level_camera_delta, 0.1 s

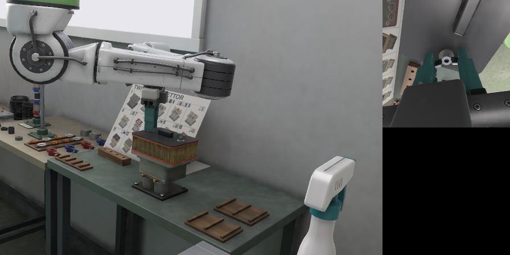R -104 307 1223, 0 100 0, -18 0 -98, 33. Base. Camera 1306, 2 24 97, 100 -8 0

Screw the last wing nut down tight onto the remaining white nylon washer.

R500499500500502500490 B500500500
